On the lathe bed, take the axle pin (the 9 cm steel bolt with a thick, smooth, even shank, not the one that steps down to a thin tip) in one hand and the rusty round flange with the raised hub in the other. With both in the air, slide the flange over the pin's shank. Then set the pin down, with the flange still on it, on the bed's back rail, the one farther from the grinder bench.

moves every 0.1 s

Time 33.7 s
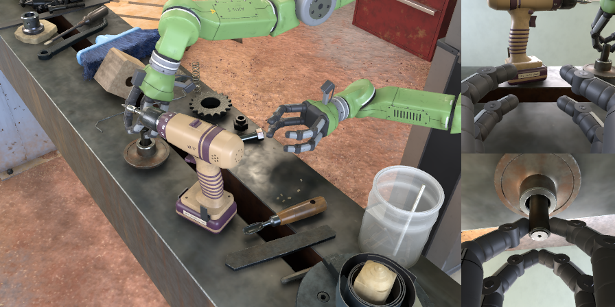C541 R449665455458588478547501412013t518487647i518516646m482505645r482495645e544613505 L527667452418497443443502582041t519529647i518471646m482471647r482529647e644649451

R503501500
R503498500
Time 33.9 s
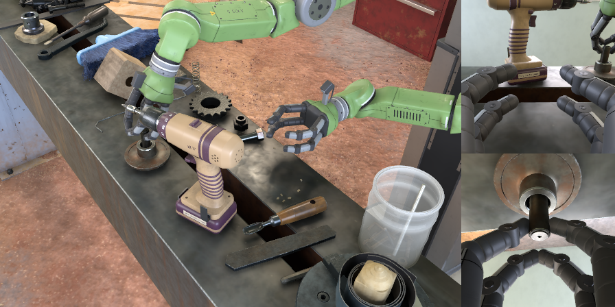C541 R449666455458588478547501412013t518487647i518516646m482505645r482495645e544613505 L527667452418497443443502582041t519529647i518471646m482471647r482529647e644649451

R503498500
hold
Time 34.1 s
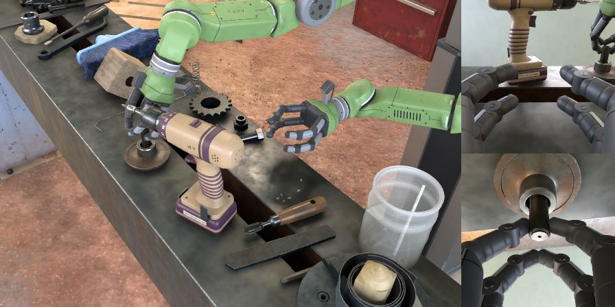C541 R449666455458588478547501412013t518487647i518516646m482505645r482495645e544614505 L527667452418497443443502582041t519529647i518471646m482471647r482529647e644649451

hold
R502500500t500518492i499475488m500477487r500523487
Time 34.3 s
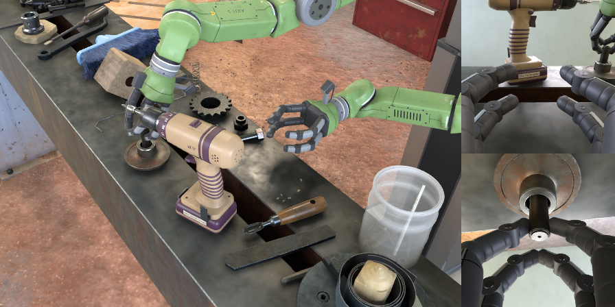C541 R449666455458588478547501412013t518487647i518516646m482505645r482495645e544613505 L527667452418497443443502582041t519529647i518471646m482471647r482529647e644649451

Rt500506497i500491497m500492496r500508496
R502500500t500499500i500501500m500501500r500499500
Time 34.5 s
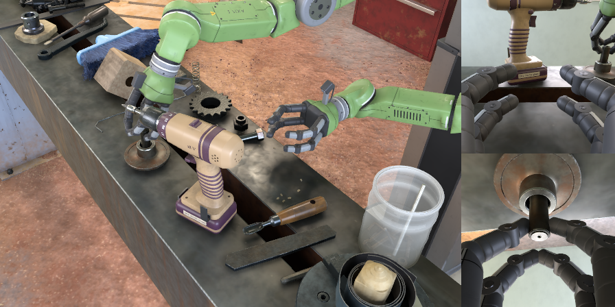C541 R449666455458588478547501412014t518486647i518516646m482505645r482495646e544613505 L527667452418497443443502582041t519529647i518471646m482471647r482529647e644649451

Rt500499500m500501500r500499500
Rt500499500i500502500m500501500r500499500
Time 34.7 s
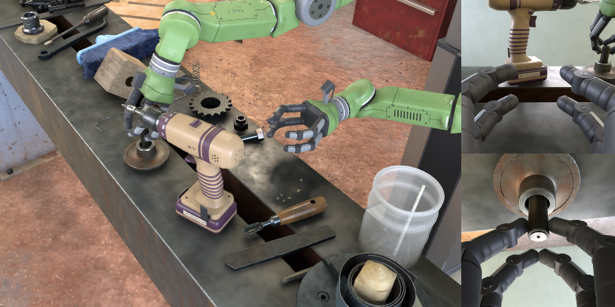C541 R449666455458588478547501412018t518484647i518518646m482507646r482493646e543613504 L527667452418497443443502582041t519529647i518471646m482471647r482529647e644649451

Rt500499500i500502500m500502500r500498500
Rt500496499i500506500m500507500r500493500
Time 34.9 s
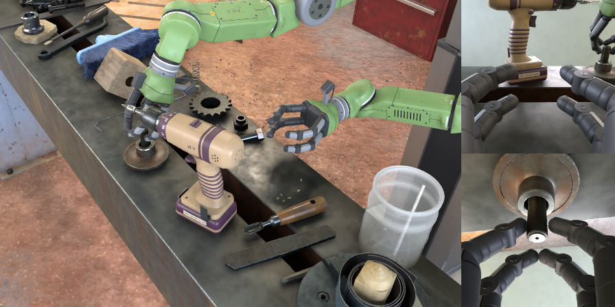C541 R449666455458588478547501412020t518483647i518518646m482508646r482492646e543613505 L527667452418497443443502582041t519529647i518471646m482471647r482529647e644649451

Rt500490499i500511500m500516500r500484500
Rt500483499i500516501m500520501r500479501
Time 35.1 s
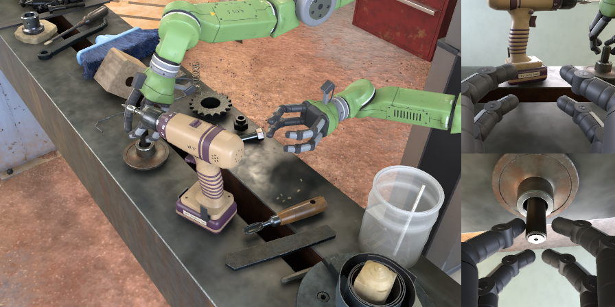C541 R449667455458588478547501412028t518479647i518523646m482514646r482486646e543613504 L527667452418497443443502582041t519529647i518471646m482471647r482529647e644649451

Rt500489500i500512501m500517501
Rt500496500i500506500r500490500
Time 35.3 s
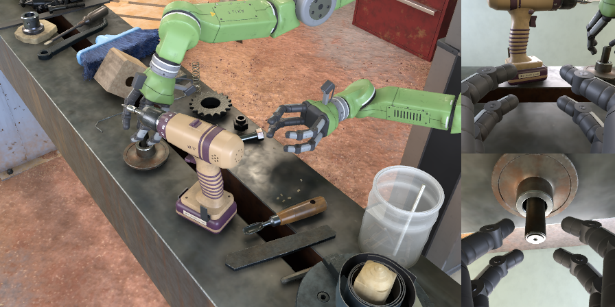C541 R449667454458588478547501412049t518468646i518533647m482526647r482474647e543613504 L527667452418497443443502582041t519529647i518471646m482471647r482529647e644649451

Ri500500499
Ri500497500 L501499500
